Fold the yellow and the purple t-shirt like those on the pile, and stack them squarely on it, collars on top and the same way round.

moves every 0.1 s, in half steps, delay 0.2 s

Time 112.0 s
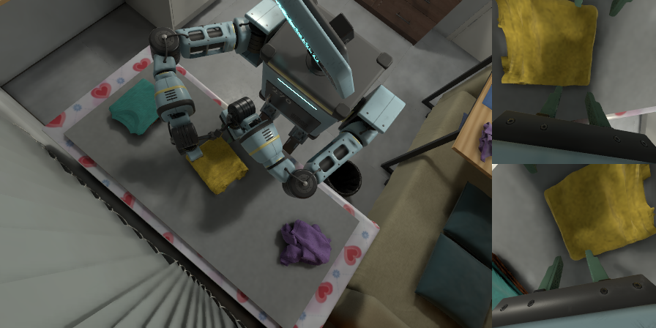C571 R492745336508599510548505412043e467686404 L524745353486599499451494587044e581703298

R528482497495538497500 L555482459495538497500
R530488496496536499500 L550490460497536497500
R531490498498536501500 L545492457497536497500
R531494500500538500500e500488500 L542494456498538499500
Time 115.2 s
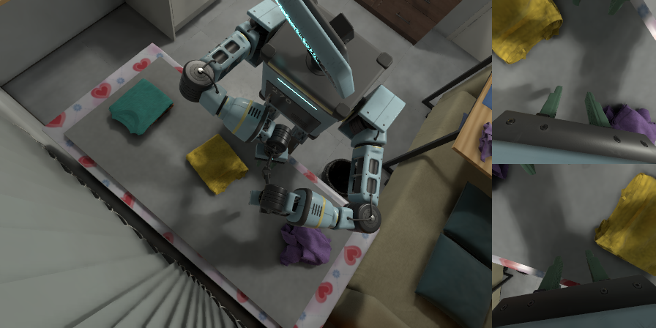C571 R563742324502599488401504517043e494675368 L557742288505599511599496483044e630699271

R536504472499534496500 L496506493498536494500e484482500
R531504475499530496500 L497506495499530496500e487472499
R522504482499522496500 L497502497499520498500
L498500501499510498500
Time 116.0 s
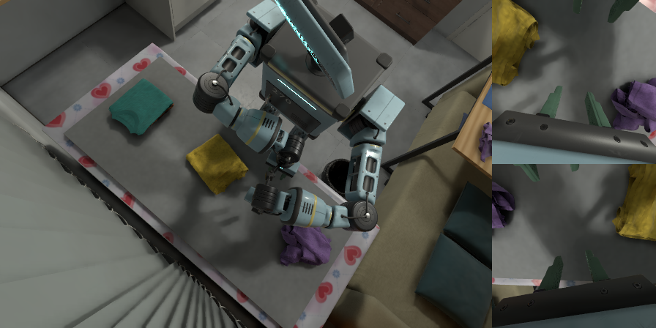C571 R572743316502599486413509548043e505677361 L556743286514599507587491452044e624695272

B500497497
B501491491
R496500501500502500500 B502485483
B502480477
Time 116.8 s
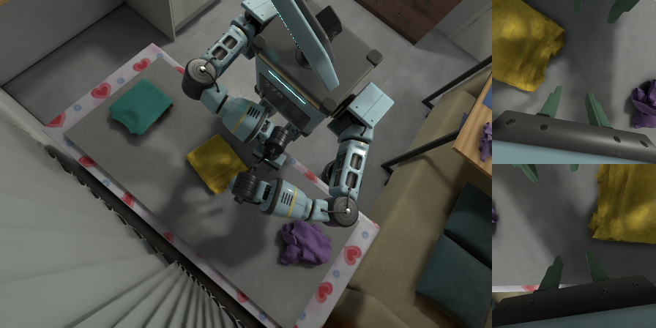C571 R558744324500599486417508556043e496677372 L539743296514599506583491445044e609695275

B503464459
B503464459
B502466461
B502468464
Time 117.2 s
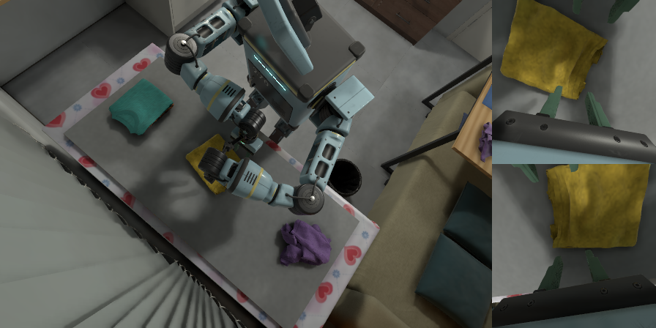C571 R536744339499599486424509565043e481677393 L514743313515599504576491436044e582695284

B502471467
B502476472
B502480477
B502486484
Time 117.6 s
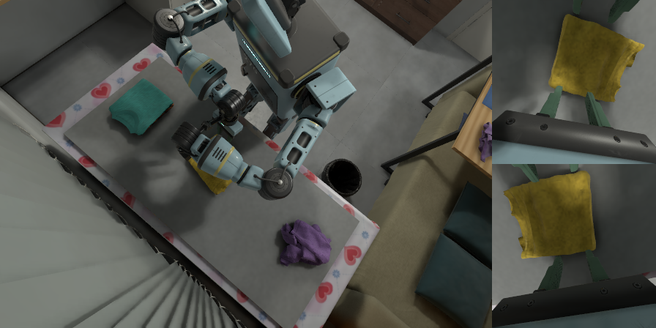C571 R519743354497599486432509573043e469677414 L495743331515599502569491428044e558695295

B501492491
hold
hold
hold
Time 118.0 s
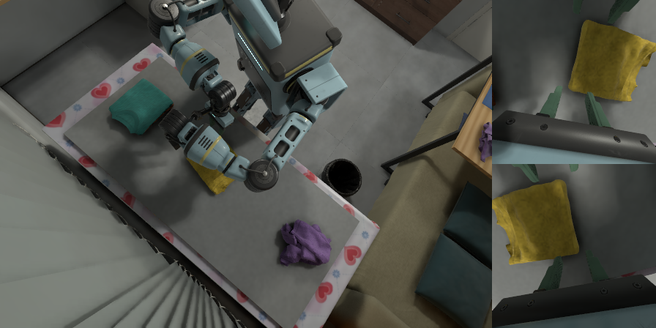C571 R513743360497599486435509575043e465677425 L487743338515599501566491425044e547695301

hold
hold
hold
hold
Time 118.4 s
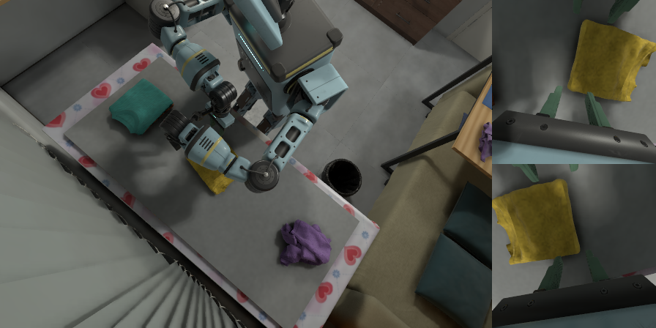C571 R513743360497599486435508575043e465677425 L488743338515599502566491425044e547695301

R501510498500500500504 L501510498500500500504
R499520498 L501520498
R499532498498500499500 L501534496498500499500
R501540496497498497500 L501542496497500497500
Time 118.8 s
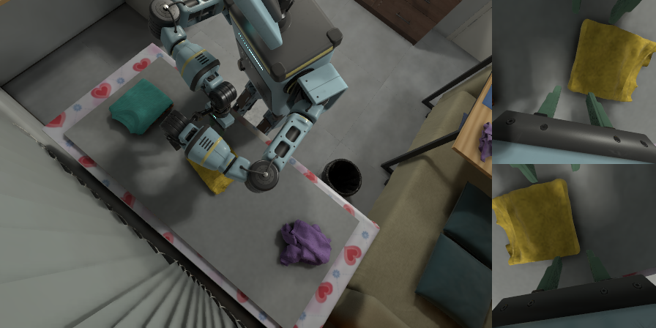C571 R513745360497599486435508575047e465678425 L488745338515599501566491425048e547695301

R500544494497498497500 L501546496497500497500
R500544494 L501546496498498499500
R503542495496500499500 L500544494498498499500
R503542495495498497500 L501544496498500499500
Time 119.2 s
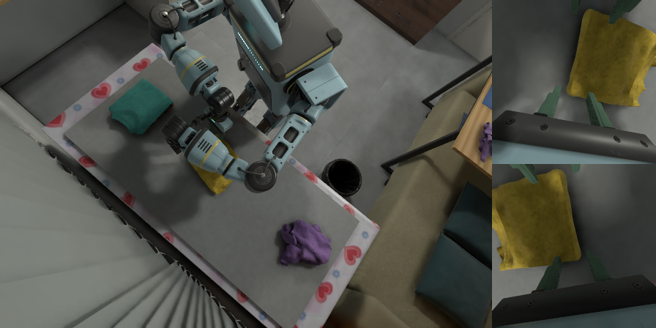C571 R513753359499599484434511575047e464683424 L488753337517599500566488425048e547699301

R501536496 L499536496498500499500
R499526498e501510498 L499526498
R500512500 L501514498
hold
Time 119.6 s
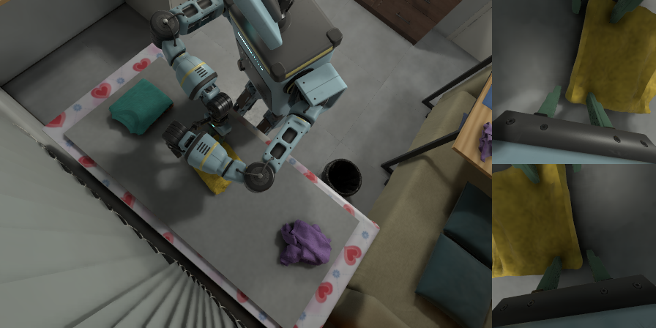C571 R513762358500598482434513574047e464689424 L488762336518598498566486426048e547704302

R500500500
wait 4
R500502500 L500502500
R499506498 L500506500
R499506498 L502508499
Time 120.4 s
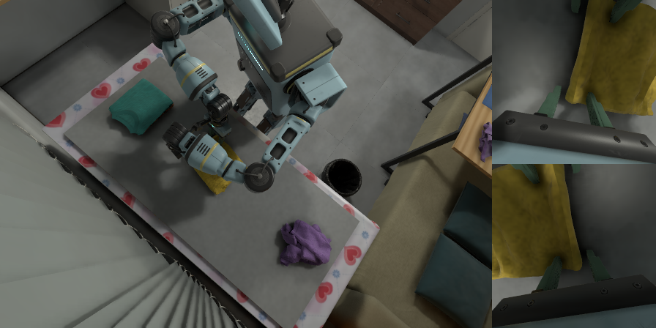C571 R513762358500598482434513574048e464689424 L488763335518598498566486426048e547704302

R500506500 L502508499
R500506500 L502506499
L500508500
L500508500
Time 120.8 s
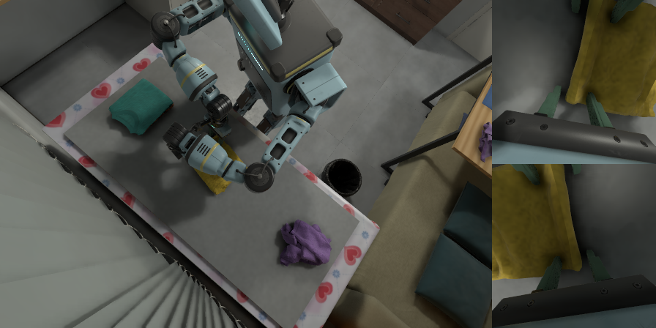C571 R513763358500598482434514574047e464690424 L489764335518598498566486426048e547705302

hold
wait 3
R501504498500500500460 L502506499500500500460
R503504495500500500460 L505506497500500500460
R505504495500500500460 L507506494499500498460
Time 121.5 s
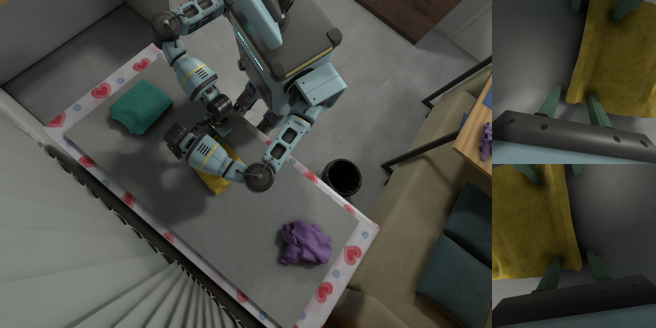C571 R513763358500598482434513574047e464690424 L489765335518598498566486426048e547705302

R503504495500502500490 L503504495500500500490
R499506498500502500492 L501506498500500500491
R503506495500500500491 L504506493500500500494
R506504492501500502491 L508504490500500500490
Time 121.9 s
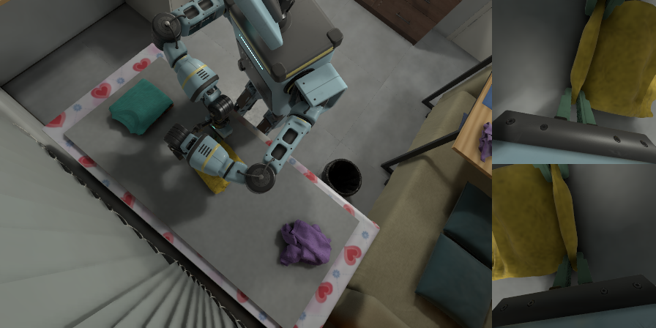C571 R514763357500598481434514574018e465690423 L490764335518598497566486426013e548705302

R504506493502500501495 L506506492502500501495
R504506493502500499494 L504506493500500500495
R503506495500500500495
hold
